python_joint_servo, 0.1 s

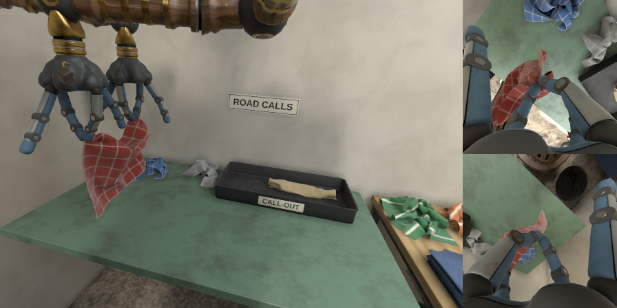R joints -11 83 -92 100 82 -90 27, 398 288 303, 0 0 -100, 9 100 0, 0, tips 0 -8 179, 128 0 172, -1 10 181, -116 0 177. L joints 61 90 -98 115 86 -83 -120, 612 308 306, 1 0 -100, 100 10 0, 0, tips 0 9 181, 127 0 172, 0 -11 179, -115 0 177. Torso joints 478. Base. Camera -42 -196 485, 90 22 -36, 26 -96 6
right.servo_j([-0.196, 1.441, -1.602, 1.753, 1.430, -1.564, 0.473])
right.gripper.move(0.000)
right.move_thumb(0.000, -0.008, 0.179)
right.move_index(0.128, 0.000, 0.172)
right.move_middle(-0.001, 0.010, 0.181)
right.move_ring(-0.116, 0.000, 0.177)
left.servo_j([1.067, 1.562, -1.713, 2.009, 1.494, -1.442, -2.096])
left.gripper.move(0.000)
left.move_thumb(0.000, 0.009, 0.181)
left.move_index(0.127, 0.000, 0.172)
left.move_middle(0.000, -0.011, 0.179)
left.move_ring(-0.115, 0.000, 0.177)
torso.move(0.478)
base.move(0.000, 0.000, 0.000)

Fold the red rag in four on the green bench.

right.servo_j([-0.195, 1.442, -1.599, 1.755, 1.433, -1.566, 0.468])
right.move_thumb(0.000, 0.003, 0.173)
right.move_index(0.129, 0.000, 0.171)
right.move_middle(0.000, -0.009, 0.169)
right.move_ring(-0.116, 0.000, 0.176)
left.servo_j([1.067, 1.565, -1.708, 2.010, 1.498, -1.444, -2.103])
left.move_thumb(0.000, -0.006, 0.172)
left.move_index(0.130, 0.000, 0.170)
left.move_middle(0.000, 0.005, 0.170)
